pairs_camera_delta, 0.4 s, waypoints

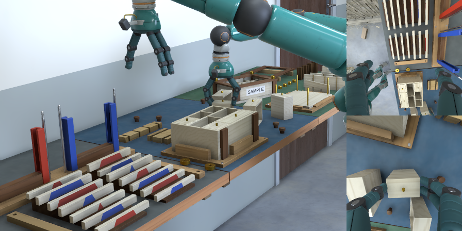R 175 -51 2041, 5 96 26, -94 -5 34, 65, tips 0 -43 146, 12 39 147, -12 39 147. L -66 -127 1470, 5 96 27, -70 -16 69, 126, tips 0 75 145, 12 -74 147, -12 -74 147. Base. Camera 598, -5 -96 -27

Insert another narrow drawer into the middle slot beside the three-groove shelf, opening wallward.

R: position x=-8 y=-54 z=-31 rotation rx=+0.0 ry=-5.0 rz=-1.4 grip=-15 thumb thumb_x=+0 thumb_y=+19 thumb_z=-3 index index_x=+0 index_y=-15 index_z=-2 middle middle_x=+0 middle_y=-14 middle_z=-2 | L: position x=+0 y=+0 z=+0 | base forward=+0 left=+0 turn_left=+0.0
